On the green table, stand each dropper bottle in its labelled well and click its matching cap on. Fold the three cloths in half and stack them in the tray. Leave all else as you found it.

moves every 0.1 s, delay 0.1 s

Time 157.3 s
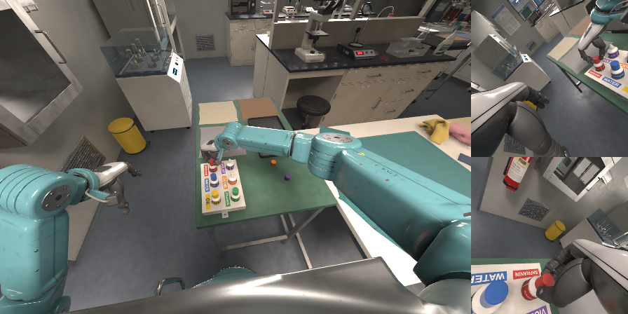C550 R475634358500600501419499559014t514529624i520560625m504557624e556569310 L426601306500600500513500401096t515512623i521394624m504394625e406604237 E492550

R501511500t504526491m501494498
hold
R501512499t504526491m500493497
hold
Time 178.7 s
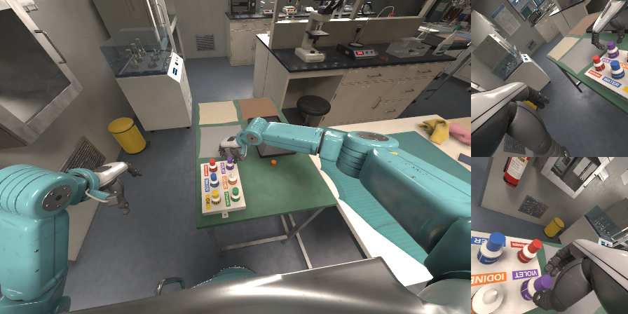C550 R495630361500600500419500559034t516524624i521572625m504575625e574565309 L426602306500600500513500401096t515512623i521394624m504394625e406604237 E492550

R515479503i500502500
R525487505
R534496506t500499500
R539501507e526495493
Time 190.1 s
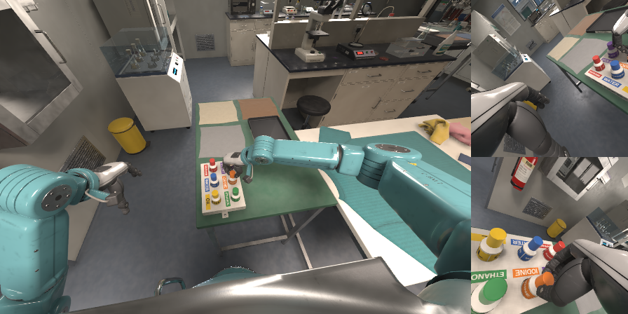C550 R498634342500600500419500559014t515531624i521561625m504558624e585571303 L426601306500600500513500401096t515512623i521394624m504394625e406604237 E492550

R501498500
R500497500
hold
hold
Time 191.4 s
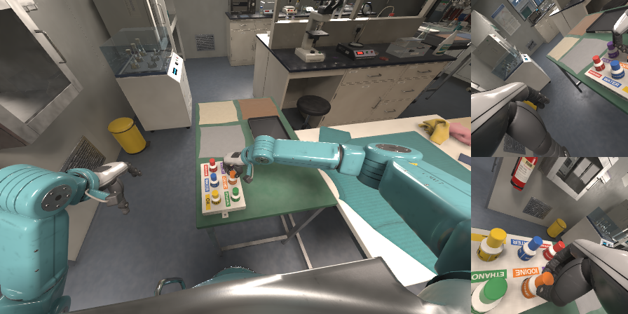C550 R498634342500600500419500559014t515531624i521562625m504558624e585571303 L426601306500600500513500401096t515512623i521394624m504394625e406604237 E492550

hold
Rt501513497i499492498m500496499
Rt500499500i500499500m500499500
Ri500501500m500501500
Rt500499500i500501500m500502500
Rt500499500i500502500m500503500
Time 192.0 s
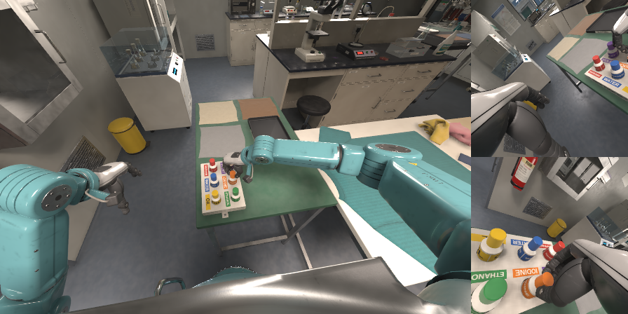C550 R498634342500600500419500559019t515529625i521564625m504560625e585571303 L426601306500600500513500401096t515512623i521394624m504394625e406604237 E492550

Rt500498500i500503500m500503500
Rt500492500i500510500m500511500
Rt500489500i500513500m500515500
Ri500510500
Ri500504500
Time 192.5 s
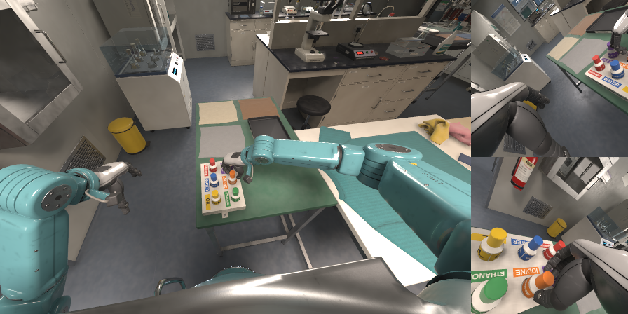C550 R498634342500600500419500559041t515519625i521576625m504574625e585571303 L426601306500600500513500401096t515512623i521394624m504394625e406604237 E492550

hold
hold
hold
Rt501500500
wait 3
R500497500 L502500501t500498501i500502501m500503500
R500493500 L504501502t500492501i500508501m500508500
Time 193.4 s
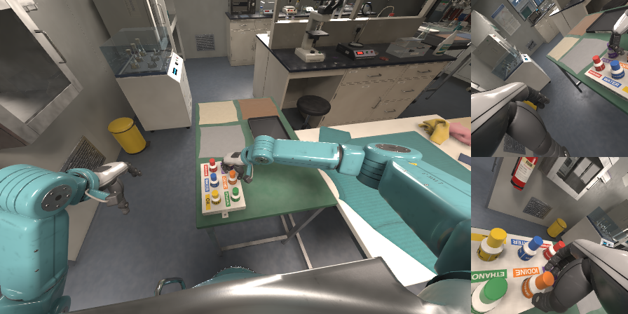C550 R498634342500600500419500559044t515517624i521577625m504576625e585571303 L426601306500600500513500401096t515512623i521395624m504394625e406604237 E492550

R500485500 L508501503t500489501i500511501m500512500
R500479500 L512501504t500488500i500513500m500512500
R501474500 L516502506t500488500i500511500m500512500
R502472499 L517503507t500488500i500511500m500512500
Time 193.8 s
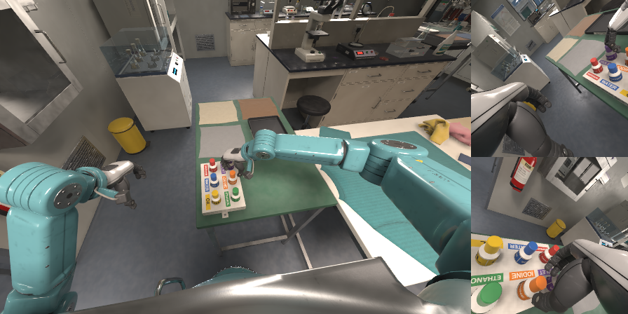C550 R498626342500600500419500559044t515517624i521577625m504576625e586567304 L431602308500600500513500401073t515498624i521410625m504409625e408605240 E492550

R504474497500503500500 L518503506500501500500t500486500i500512500m500512500
R507479494500506500500 L517502506500503500500t500494500i500506500
R511484492500509500500 L516502506500504500500t500490500i500506500m500503500
R514488490500510500500 L516502506500505500500t499500500i500502500m500502500
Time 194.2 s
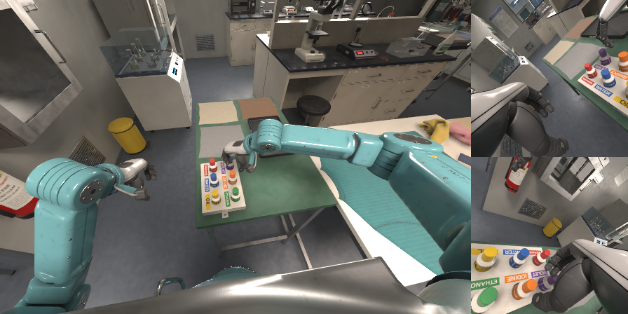C550 R501616340500600500424500565044t515517624i521577625m504576625e590564304 L438603310500600499509499400051t515486624i521420625m504420625e412606244 E492550

R515491488500511500500e513496495 L516502506500506500500t500497500i500504500m500504500
R515491488500511500500 L515502506500506500500t501490499i500508499m500505499
R515491488500512500500 L515502506501505500500t502474495i500517497m500509498
R514491488500512500500 L515502506501505500500t500497500i500502500m500502500
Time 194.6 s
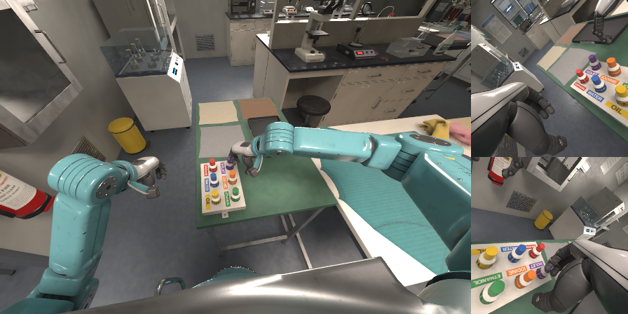C550 R507612335499600501436499577044t515517624i521577625m504576625e596563302 L445604313500600500502500400032t516474623i521430624m504425624e414606247 E492550

R515492488500511500500 L516502506500506500500t499508501i500494501m500498501
R515492488499511499500 L515502506500506499500
R515492488499511499500 L515502505500505499500
R514491488500511500500 L515501505500505500500t500503500
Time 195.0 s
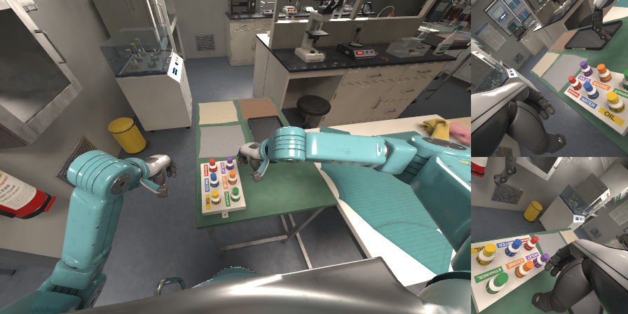C550 R513609330500600500449500586044t515517624i521577625m504576625e599563299 L451605315500600500494500400042t515481624i521424625m504424625e417606249 E492550

R513492489500510500500 L514502505500505500500
R511493491500508500500 L512502505500504500500
R508495494500506500500 L508501503500503500500
R505497496500504499500 L505500502
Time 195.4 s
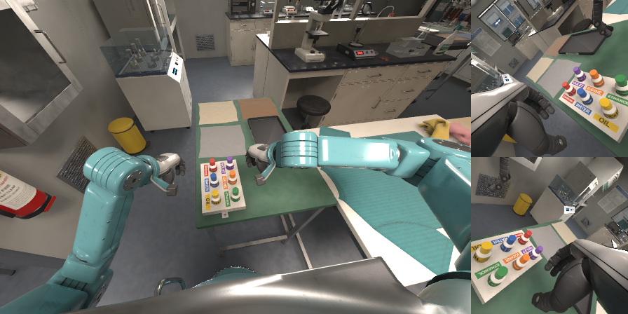C550 R518606326499600501460499592044t515517624i521577625m504576625e602563298 L456606317500600500488500401043t515482624i521424625m504424625e419605252 E492550

hold
hold
R500500500
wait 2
B500501498
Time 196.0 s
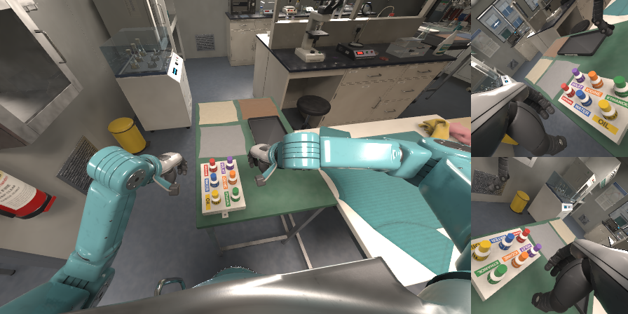C550 R519606325500600501462500592044t515517624i521577625m504576625e602563298 L457606317500600500487500401043t515482624i521424625m504424625e419605252 E492550

B499504494
B498509487
B498515480
B497520473
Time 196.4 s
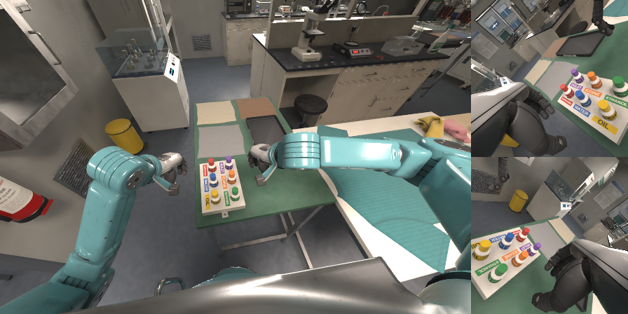C550 R519606325500600501462500592044t515517624i521577625m504576625e601563298 L456606317500600500487500401043t515482624i521424625m504424625e419605252 E492550

B497524466
B496528460
B495532454
B495536448
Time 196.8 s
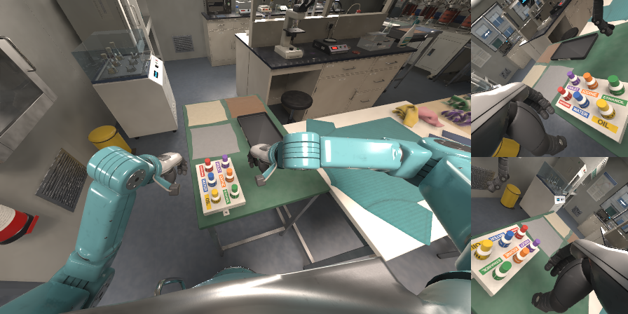C550 R519606325500600501462500592044t515517624i521577625m504576625e602563298 L456606317500600500487500401043t515482624i521424625m504424625e419605252 E492550

B495540443
B495544438
B495547433
B495550429
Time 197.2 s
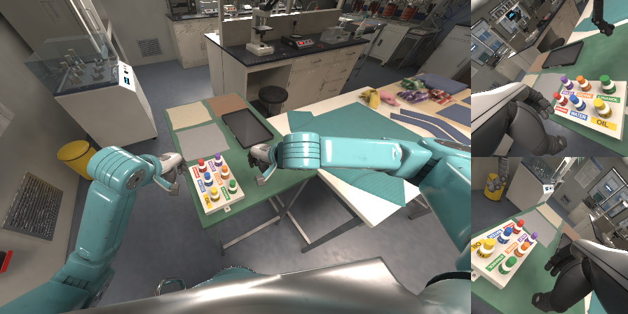C550 R519606325500600501462500592044t515517624i521577625m504576625e602563298 L457606317500600500487500401043t515482624i521424625m504424625e419605252 E492550

B494552426
B494554423
B494556421
B494557419
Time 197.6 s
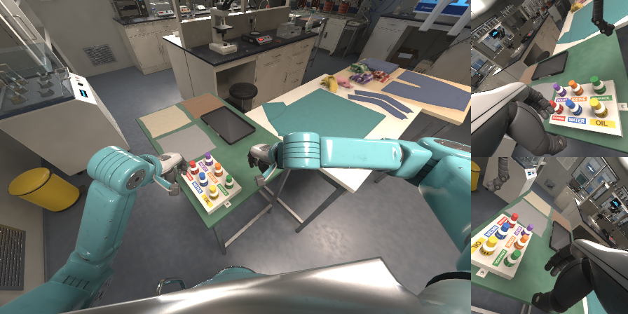C550 R519606325500600501462499592044t515517624i521577625m504576625e602563298 L456606317500600500487500401043t515482624i521424625m504424625e419605252 E492550

B494558418
B494559417
B494559416
B495558417
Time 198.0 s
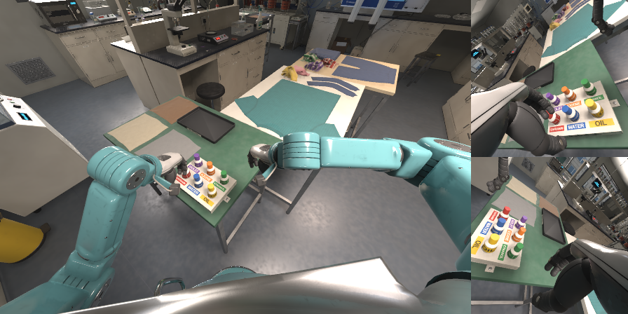C550 R519606325500600501462499592044t515517624i521577625m504576625e602563298 L457606317500600500487500401043t515482624i521424625m504424625e419605252 E492550

B495557418
B494556420
B494555422
B494553425
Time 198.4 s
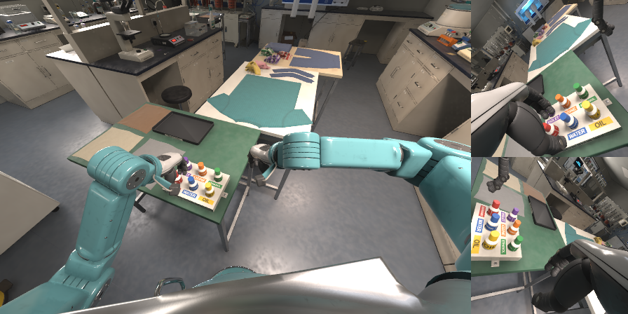C550 R519606325500600501462499592044t515517624i521577625m504576625e602563298 L457606317500600500487500401043t515482624i521424625m504424625e419605252 E492550

B494551428
B495548432
B495545436
B495541441
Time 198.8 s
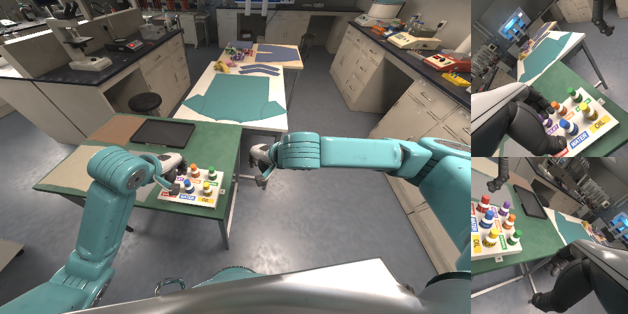C550 R519606325500600501462500592044t515517624i521577625m504576625e602563298 L457606317500600500487500401043t515482624i521424625m504424625e419605252 E492550

B495537447
B495533452
B496530458
B497526464
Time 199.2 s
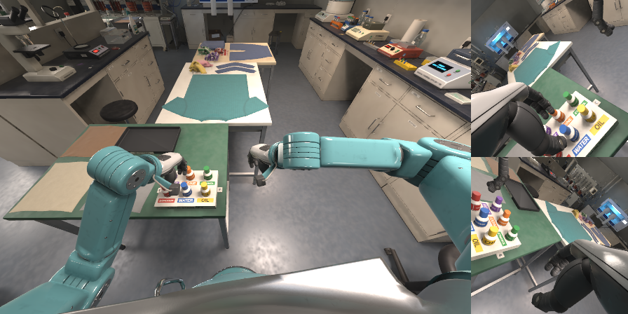C550 R519606325500600501462500592044t515517624i521577625m504576625e602563298 L457606317500600500487500401043t515482624i521424625m504424625e419605252 E492550

B497521470
B497515477
B498511484
B499506491
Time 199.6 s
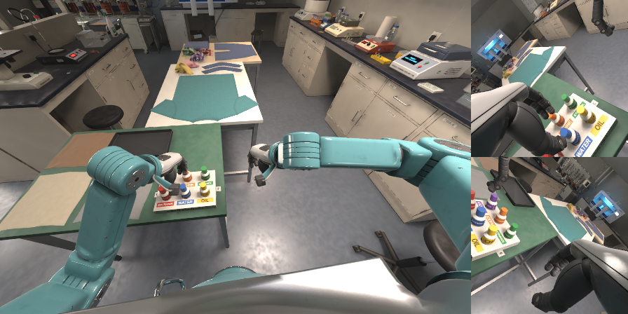C550 R519606325500600501462500592044t515517624i521577625m504576625e602563298 L457606317500600500487500401043t515482624i521424625m504424625e419605252 E492550

B500503497
B501506500
B502515501
B503525500
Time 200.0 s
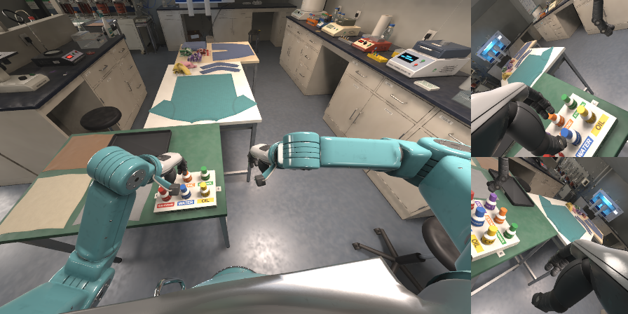C550 R518606325500600501462500592044t515517624i521577625m504576625e601563298 L456605317499600500487500401043t515482624i521424625m504424625e418605252 E492550

B504534500
B505541500
B507548500
B508554500
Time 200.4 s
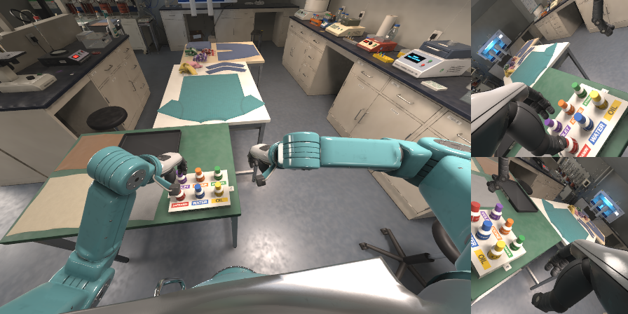C550 R519606325500600501462500592044t515517624i521577625m504576625e601563298 L456606317500600500487500401043t515482624i521424625m504424625e419605252 E492550

B508559500
B508563500
B509566500
B509567500
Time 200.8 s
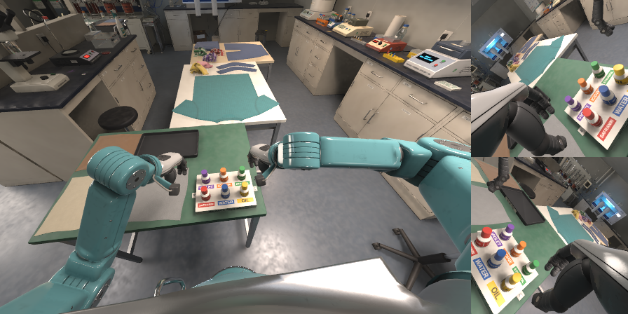C550 R519606325500600501462500592044t515517624i521577625m504576625e602563298 L456606317500600500487500401043t515482624i521424625m504424625e419605252 E492550

B509568500
B509567500
B509565500
B508562500
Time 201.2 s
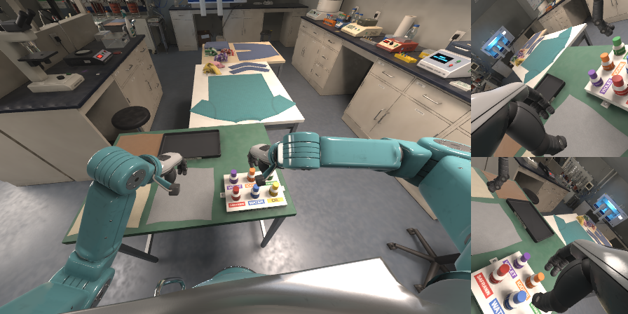C550 R519606325500600501462500592044t515517624i521577625m504576625e602563298 L457606317500600500487500401043t515482624i521424625m504424625e420605252 E492550

B508558500
B507553500
B506547500
B505539500
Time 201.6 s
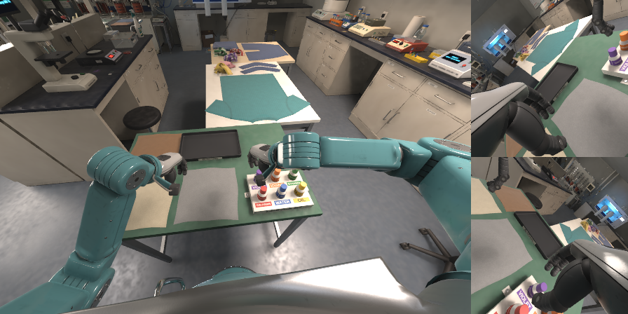C550 R519606325501600501462500592044t515517624i521577625m504576625e602563298 L457606317500600500487500401043t515482624i521424625m504424625e420605252 E492550

B504531500
B503523500
B502514500
B501506500
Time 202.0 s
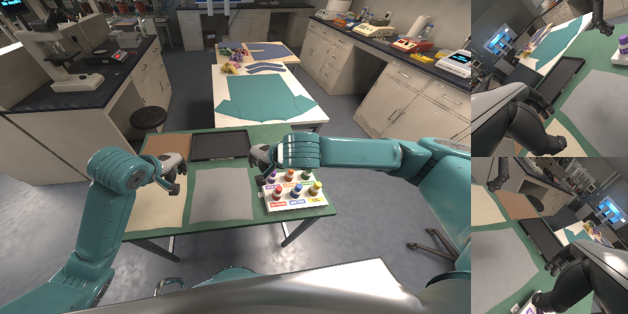C550 R519606325501600501462500592044t515517624i521577625m504576625e602563298 L457606317500600500487500401043t515482624i521424625m504424625e420605252 E492550

hold
hold
hold
hold
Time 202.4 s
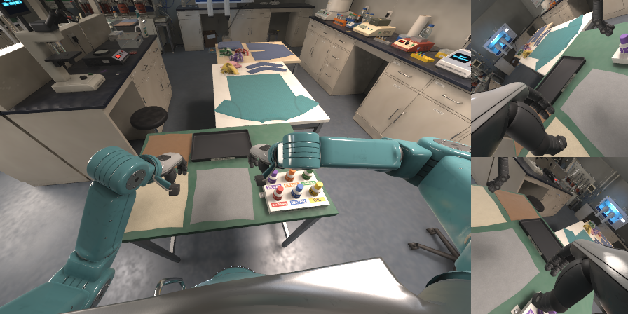C550 R519606325500600501462500592044t515517624i521577625m504576625e602563298 L457606317500600500487500401043t515482624i521424625m504424625e419605252 E492550

L500501500
R500505500e499514497 L500505500e500505500
R500513500e497532495 L500513500e501513501
R500522500e496544494 L500521500e501521501
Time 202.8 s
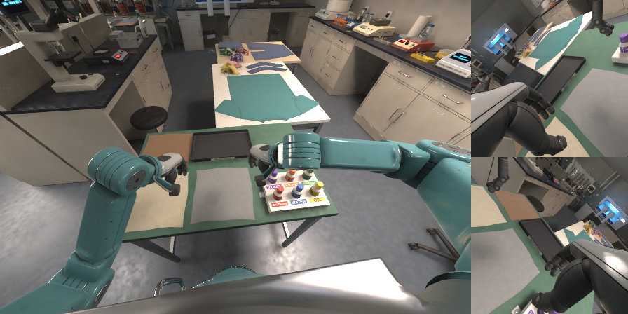C550 R519606325500600500462500592044t515517624i521577625m504576625e601567296 L457606317500600500487500401043t515482624i521424625m504424625e419606251 E492550

R500526501e496547494 L500526501e500525500
R500528501e495546494 L500528501e500526499
R500526500e495542495 L500526500499500500500e500525500
R500523500e495537497 L500523499e500523502
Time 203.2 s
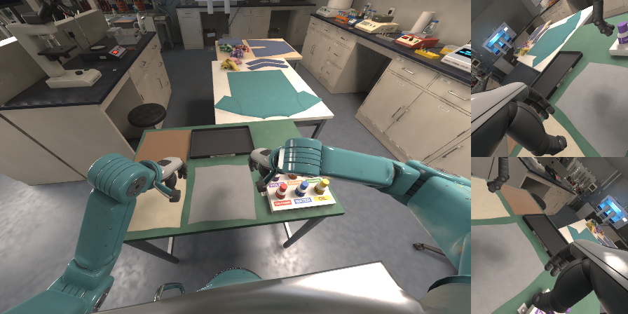C550 R519608322500600500462500592044t515517624i521577625m504576625e600576291 L457608314500600499487499401043t515482624i521424625m504424625e420607248 E492550

R500521500e495536498 L500520500500500500500e500523502
R500520500e494537497 L500520500e501523502
R500516500e492537498 L500516500e502523505
R500509499e491532499 L500509500e502518508
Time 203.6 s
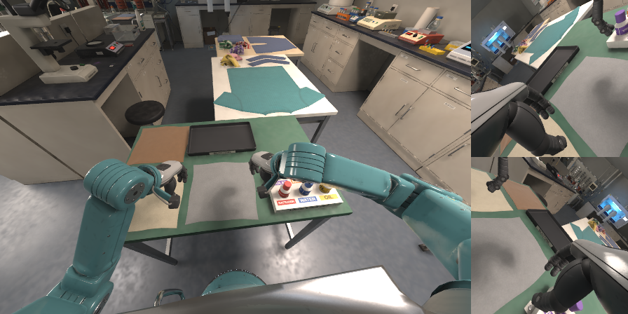C550 R520607319500600500462500592044t515517624i521577625m504576625e598582286 L457607310500600499487499401043t515482624i521424625m504424625e421607246 E492550

R500502499e493518498 L500502500
hold
hold
L500501499500500500500
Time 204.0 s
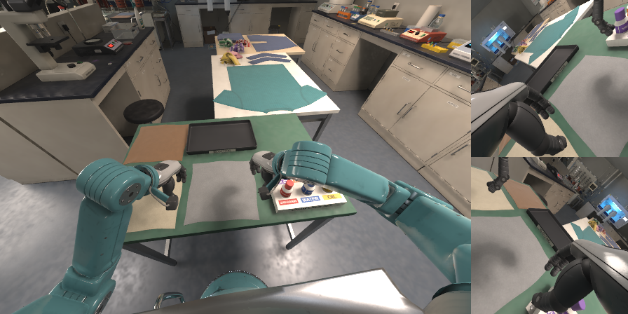C550 R520605318500600501462500592044t515517624i521577625m504576625e597585285 L458605310500600499487499401043t515482624i521424625m504424625e421607247 E492550

L500501500
R500501500 L500501500
R499503498 L501503498
R498506494500501500500 L502506496500501500500
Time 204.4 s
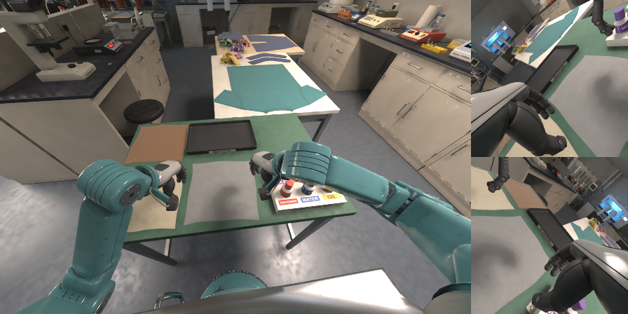C550 R520606317500600500462500592044t515517624i521577625m504576625e597585285 L458606309500600499487499401043t515482624i521424625m504424625e421607246 E492550

R496510489500502500500 L505511493500502500500
R494514484500502500500 L507514491501503500500
R493517482500503500500 L507517489501503500500
R493518482500503500500 L507518489500503500500
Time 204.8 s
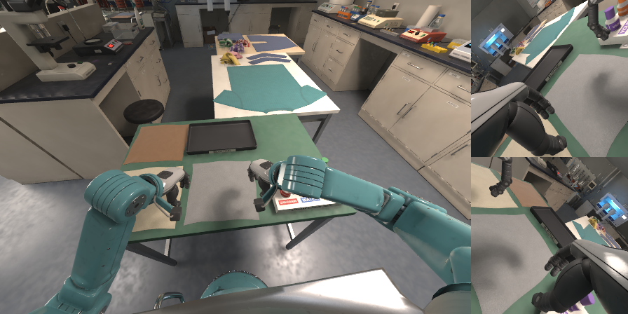C550 R517611312500600501465500594044t515517624i521577625m504576625e594589282 L460611306500600500484500401043t515482624i521424625m504424625e420609239 E492550

R493519483500503500500 L507519489500503500500
R494520485499503501500 L506520491500503500500
R495522488 L505522493
R497523492 L503523495
